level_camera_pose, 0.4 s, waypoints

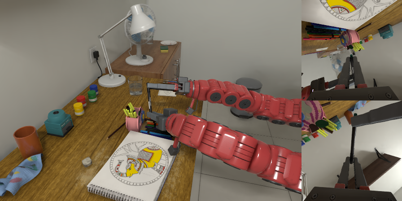R -7 354 711, -99 -10 -1, 6 -58 -81, 12. L -2 435 647, -48 31 82, -88 -20 -44, 9. Camera 578, -1 50 86, 100 2 0
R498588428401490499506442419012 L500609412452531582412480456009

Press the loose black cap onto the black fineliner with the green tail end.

R498589428401507489505442419033 L500609411452530582412480456000
